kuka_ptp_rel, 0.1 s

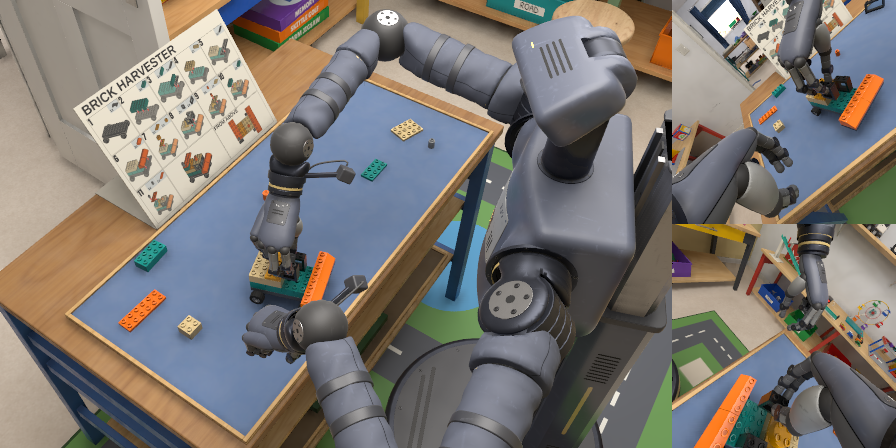R joints 98 21 -99 97 107 -47 -16, 466 73 878, -2 -1 -100, 5 100 -1, 10, tips 15 34 124, 23 59 126, 6 60 125, -10 42 56, -22 42 51. L joints 56 79 -52 136 70 -66 32, 423 247 881, -1 0 -100, -90 43 0, 23, tips 15 -28 125, 23 -66 125, 6 -66 125, -10 -41 66, -21 -40 59. Torso joints 567. Base. Camera 191 772 1859, 17 -63 -76, -97 -25 0

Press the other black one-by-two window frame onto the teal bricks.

R: PTP_REL {A1 0.14, A2 -0.52, A3 -0.03, A4 -0.60, A5 0.39, A6 -0.82, A7 -0.31}
R: GRIP(0.0)
L: GRIP(23.1)
